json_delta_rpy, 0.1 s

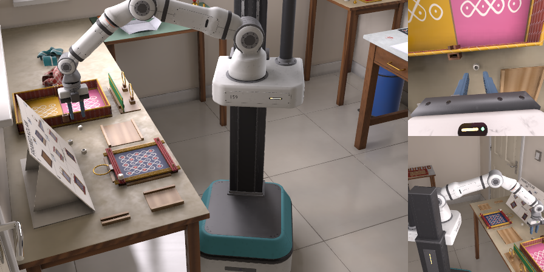R 173 -672 72, -1 1 -100, -48 87 1, 32. Base. Camera 1871 86 1037, -85 -12 -52, -13 99 -2

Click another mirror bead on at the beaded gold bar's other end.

{"arm": {"position": {"x": -0.4, "y": 0.3, "z": -2.6}}}
